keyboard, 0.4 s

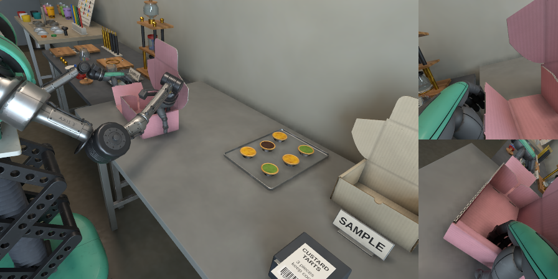R -157 572 963, 10 99 -14, -54 17 83, 48, tips 15 15 125, 21 77 125, 4 78 125, -13 79 122, -27 81 109. L -354 559 1258, 54 83 -13, -66 32 -69, 48, tips 15 -15 124, 21 -78 125, 3 -78 125, -12 -79 122, -28 -80 110. Base. Camera 594, 3 54 84, 100 -5 0

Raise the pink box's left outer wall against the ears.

R> x2 index 1 1 0 L> d14 f10 s22 k1 l1
